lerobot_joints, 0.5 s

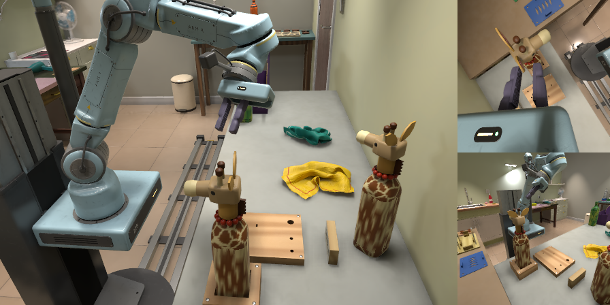R joints -20 24 -39 84 -61 101 -111, 500 -188 403, -28 -65 -71, -92 39 1, 19. Torso joints 437. Camera 603 -761 666, -14 86 -49, 99 13 -6
{"j1.pos": -19.7, "j2.pos": 23.6, "j3.pos": -39.5, "j4.pos": 83.5, "j5.pos": -61.4, "j6.pos": 101.0, "j7.pos": -111.3, "grip.pos": 27, "t1.pos": 437.5}

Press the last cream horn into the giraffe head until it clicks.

{"j1.pos": -22.3, "j2.pos": 22.9, "j3.pos": -39.9, "j4.pos": 82.0, "j5.pos": -63.6, "j6.pos": 105.7, "j7.pos": -113.2, "grip.pos": 56, "t1.pos": 437.5}
